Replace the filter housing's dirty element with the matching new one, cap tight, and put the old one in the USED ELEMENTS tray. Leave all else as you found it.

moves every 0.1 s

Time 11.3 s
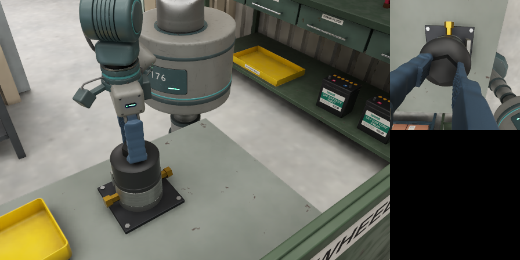C539 R468611373501600498465502594038e479485446

R493496496501454501500
R495496496501461501500
R497495497501470501500
R498494498501479501500
R499494499501488501500
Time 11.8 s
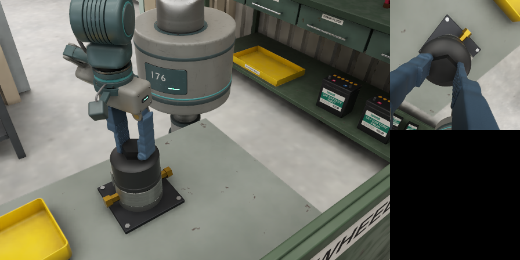C539 R466610371501600499411501546038e478486444

hold
hold
R500494501501501501522
hold
hold
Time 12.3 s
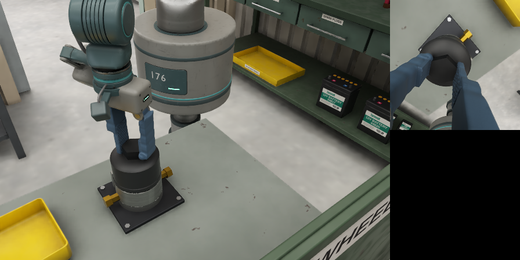C539 R466610370500600499410501543044e478486444

hold
R500500501
R497500503500501500500
R495501504500504500500
R496499507500512500500
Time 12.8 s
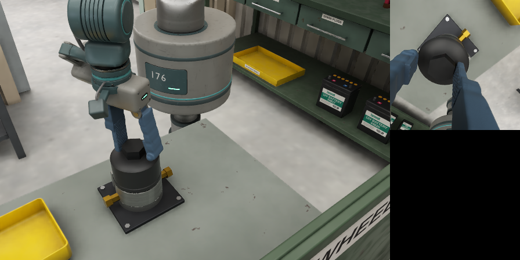C539 R465609371500600500411500545061e477486445

R498498508500522500500
R503498509500534500500
R507499510500543500500
R510499509500550500500
R512499507500555500500
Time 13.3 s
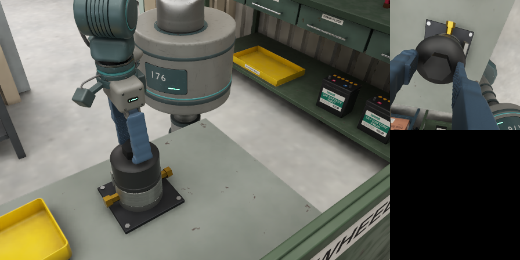C539 R467609375500600500455500589061e478483447

R513498504500557501500
R514499502501557500500
R514499498501557500500
R513499495500557500500
R511498493500556500500
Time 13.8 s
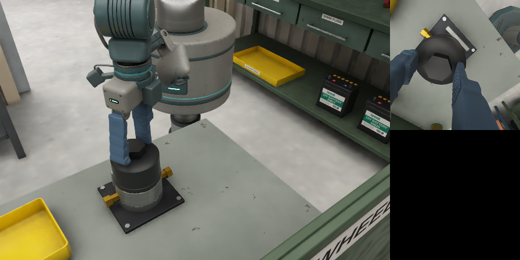C539 R474610374500600500554500584061e482483446

R509498492500556500500
R507499490500557501500
R504499489500557501500
R501499487499557500500
R498498487499557500500
